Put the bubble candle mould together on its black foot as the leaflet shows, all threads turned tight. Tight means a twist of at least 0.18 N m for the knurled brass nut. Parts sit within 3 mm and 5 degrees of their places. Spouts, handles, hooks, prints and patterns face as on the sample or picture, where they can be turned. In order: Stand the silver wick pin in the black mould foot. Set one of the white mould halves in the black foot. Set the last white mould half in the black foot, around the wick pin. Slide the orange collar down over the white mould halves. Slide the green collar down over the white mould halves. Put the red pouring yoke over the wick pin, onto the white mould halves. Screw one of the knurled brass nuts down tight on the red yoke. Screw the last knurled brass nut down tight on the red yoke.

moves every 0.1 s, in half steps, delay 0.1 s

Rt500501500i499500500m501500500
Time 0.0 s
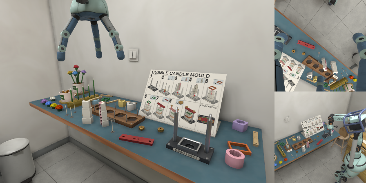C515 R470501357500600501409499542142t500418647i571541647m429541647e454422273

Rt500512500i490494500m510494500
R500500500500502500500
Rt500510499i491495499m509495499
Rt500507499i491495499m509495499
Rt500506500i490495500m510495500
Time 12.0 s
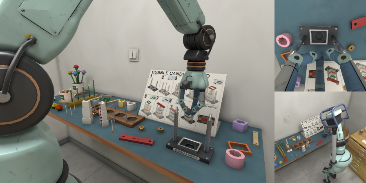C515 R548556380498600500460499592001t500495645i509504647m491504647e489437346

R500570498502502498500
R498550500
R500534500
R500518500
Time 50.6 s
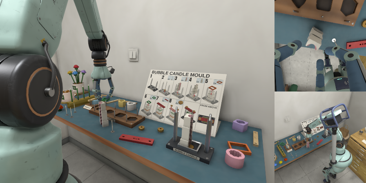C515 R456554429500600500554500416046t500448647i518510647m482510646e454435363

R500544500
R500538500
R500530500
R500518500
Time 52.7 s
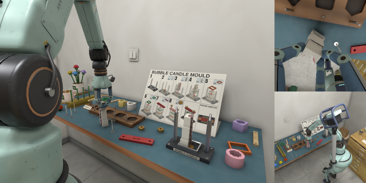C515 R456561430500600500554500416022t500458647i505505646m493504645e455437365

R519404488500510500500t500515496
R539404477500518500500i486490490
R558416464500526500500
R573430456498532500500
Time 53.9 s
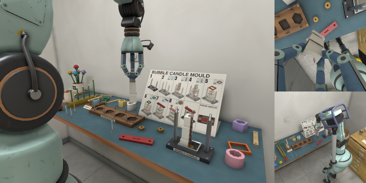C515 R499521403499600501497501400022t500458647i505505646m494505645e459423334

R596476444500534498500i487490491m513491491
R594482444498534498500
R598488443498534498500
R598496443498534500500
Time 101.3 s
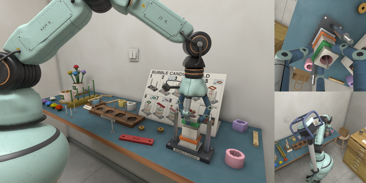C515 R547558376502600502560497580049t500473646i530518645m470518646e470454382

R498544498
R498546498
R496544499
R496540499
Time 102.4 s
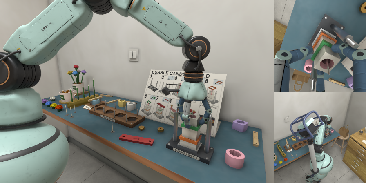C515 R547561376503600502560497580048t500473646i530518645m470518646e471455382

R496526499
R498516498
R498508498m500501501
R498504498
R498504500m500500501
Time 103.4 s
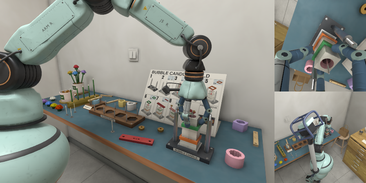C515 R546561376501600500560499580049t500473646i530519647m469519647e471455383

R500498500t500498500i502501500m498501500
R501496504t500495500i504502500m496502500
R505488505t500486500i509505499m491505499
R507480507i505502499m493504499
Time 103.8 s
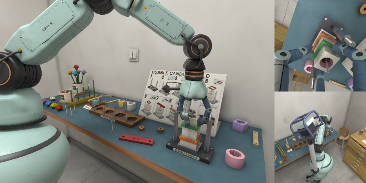C515 R547560376500600500560500580056t500470646i533520647m467520647e471455383

R505470507i502500500m498501500
R505466505t500497500m502498500
R502476504
hold
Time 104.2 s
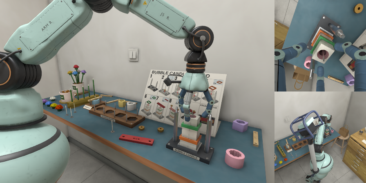C515 R548554378500600500560500580068t500459646i536521647m463522647e469454383

R500500500
hold
R500498500t500494500i505502500m495503500
R500482500t500490500i508504500m492505500
R498464500
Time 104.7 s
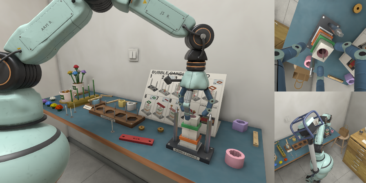C515 R548552378500600500560500580076t500454647i540523647m460523647e469453383

R484454504
R469454512500498500500
R444458523500494500500
R421466532500490500500
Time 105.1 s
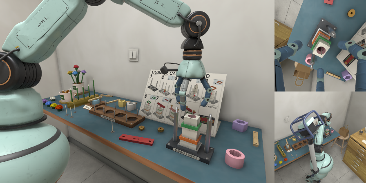C515 R541542380501600500558499581085t500449647i544525647m456526647e461445385

R410480538500488502500
R408496538500488502500
R412520535500486502500
R417540533500486502500
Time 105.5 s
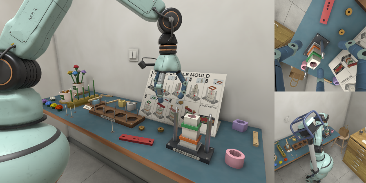C515 R522541388501600500550499587085t500449647i544525647m456526647e446435390

R427560529500486502500
R437572526500488500500
R444582523500488500500
R450584520500488500500
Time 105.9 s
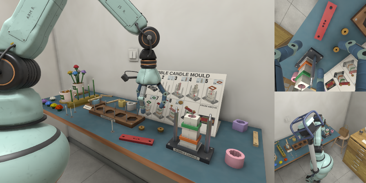C515 R507556394501600500542500591085t500449647i544525647m456526647e443434393

R456584518500486502500
R462582517500488502500
R471564512500490500500
R481542506
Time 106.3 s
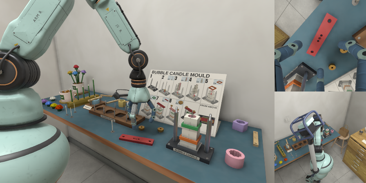C515 R499573398500600500533500594085t500449647i544525647m456526647e450439397

R492520503
R498508500
R500500500500498500500
hold
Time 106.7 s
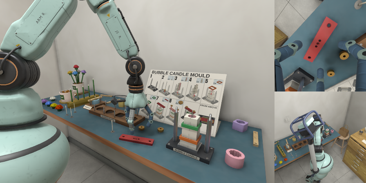C515 R498576398500600500533500595085t500449647i544525647m456526647e451440398

R500504500t500505500i496498500m504497500
R500522500502500500500
R500542500t500505500i496498500m504497500
R500552500t500505500i496497500m504497500
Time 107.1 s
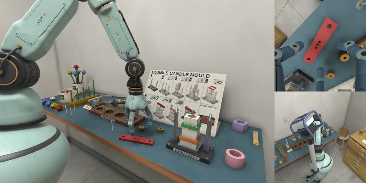C515 R498579398500600501532499595078t500453647i541524647m459524647e452441398

R500550500t500505500i496497500m504497500
R500542500500500498500t500505500i495497500m505498500
R500530500t500505500i495497500m505498500
Rt500505500i495497500m505497500
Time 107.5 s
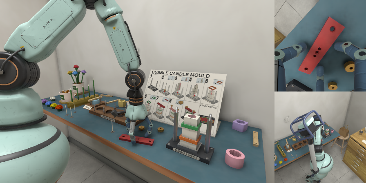C515 R498590398501600500532499595065t500460647i536520647m464520647e460448400

Rt500505500i495498500m505497500
R500506498t500505500i495498500
Rt500505500m505497500
Rt500505500i495498500
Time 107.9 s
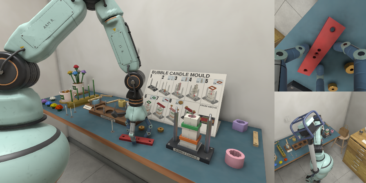C515 R498590398501600501532499595059t500466647i535520647m467519647e460448399

Rt500505500m505497500
Rt500505500m505497500
Rt500500499i495497500m505497500
Rt500501499i499500499m502499499
Rt500505499i494497499m506496498
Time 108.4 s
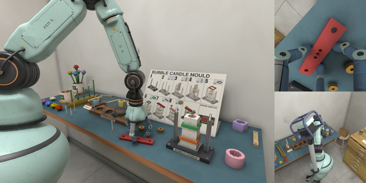C515 R498590398501600501532499595055t500469646i534519647m469518647e460448399

Rt500509498i490495497m510494497
Rt500510497i487493497m513492496
Rm510493497
Ri494493498m508492497
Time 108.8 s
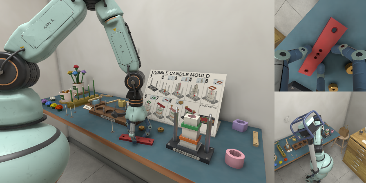C515 R498590398501600500532499595045t500471646i527518645m474517646e460448400

Ri497493499m506492498
R500502502
R500500502i497492499m505491498
hold
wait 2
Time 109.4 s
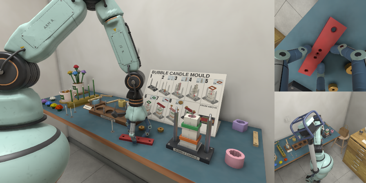C515 R498590398501600500532500595045t500470646i527517646m475516646e460448400

R500482500t500510497i498493498m503491498
R502460498
R507442491500502500500i493496497m508494497
R516430484500504500500
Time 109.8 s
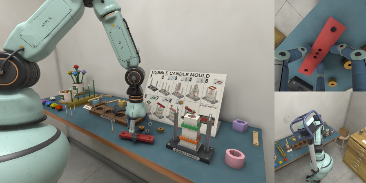C515 R498584398501600500532499595045t500470647i527516645m474516646e458446399

R527418476500506500500
R535410471500510502500i496495499m506493497
R540408469500512502500
R544412466500512500500
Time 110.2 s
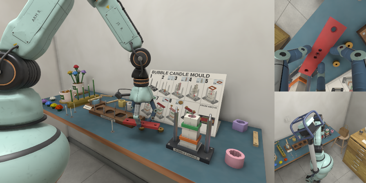C515 R504566393500600501538499593043t500470646i525517645m476517645e449437394

R552416467500512500500
R558420466500512500500
R568432467500512500500
R581444470500512500500
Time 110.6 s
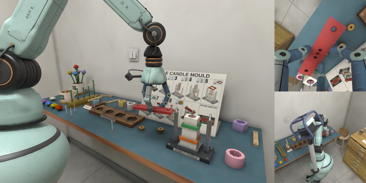C515 R518546384501600501547498588043t500470646i525517645m476517645e446435388

R592466474500512500500
R598486482500514500500
R600506491500512500500
R593518498500510500500
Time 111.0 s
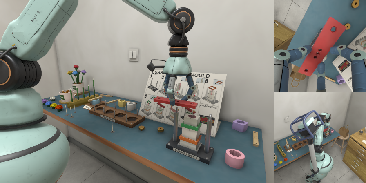C515 R539542380500600502555499583043t500470646i525517645m476517645e459444385

R573520503500508498500
R549518504500506498500
R523508503500504498500
R506502501i495495498
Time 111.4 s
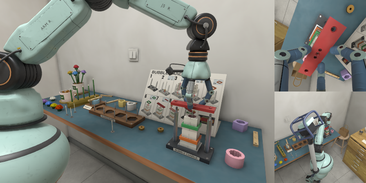C515 R550546381499600502559499581043t500470646i525517645m476517645e468452384

hold
hold
R500508500498500500500
R500516500498502502500
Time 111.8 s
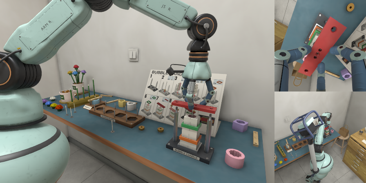C515 R550546381500600501559499581043t500470646i525517645m476517645e469453384

R500518500498502502500
R500516500
R500520500
R500524500
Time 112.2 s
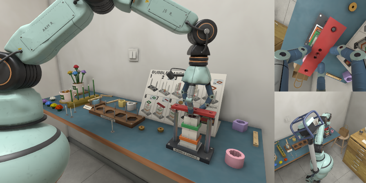C515 R550551380499600500560500580043t500470646i525517645m476517645e470455384

R500522500
R500516500
R500508500
hold
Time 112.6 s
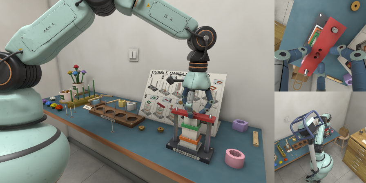C515 R550554381499600500560500580043t500470646i525517645m476517645e471456384

hold
Rt500505499i498497499m503497499
Rt500500499i500499500m501500500
Rt500498500i502501500m498501500
Rt500496500i504502500m496502500
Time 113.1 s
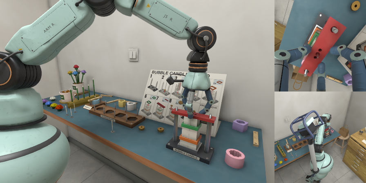C515 R550554381499600500560500580044t500470647i525517645m476517645e471457384

Rt500493500i507503500m492503500
Rt500493500i507502501m492502501
Rt500496500i504500501m495500501
hold
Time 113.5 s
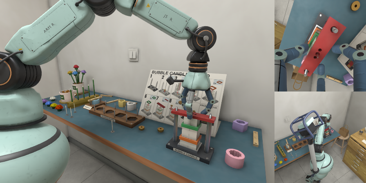C515 R550554380499600500560500580057t500463647i531520645m470520646e471456384

Ri501500501
Rm499500500
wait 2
R500480500t500501500i500499500
R498460500
R489452507500498500500
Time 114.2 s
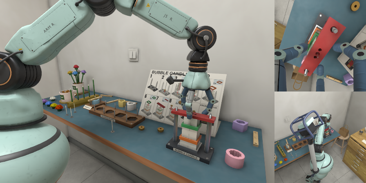C515 R550551381499600500560500580061t500462647i533519647m467519646e470455384

R476456519500490500500
R456460538500472500500
R436468554500456500500i499500500
R423486562500444500500
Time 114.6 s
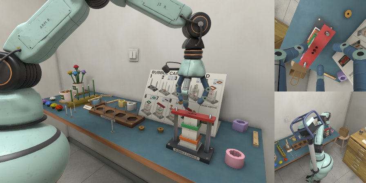C515 R545543385499600500552500586060t500462647i533519647m467519646e464449387

R419504565502438500500
R423524564502436502500
R427540562500436500500
R431554557500436500500
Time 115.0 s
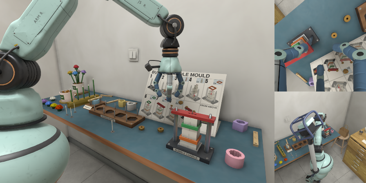C515 R526545400500600500503500600060t500462647i533519647m467519646e450438395

R436562552500436500500
R442570550502436500500
R445576545502436500500
R450578539500438500500
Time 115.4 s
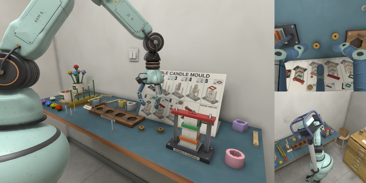C515 R513559412501600500456500590060t500462647i533519647m467519646e448439401

R456576536500442500500
R467560528500456500500
R478540517500470500500
R489520507
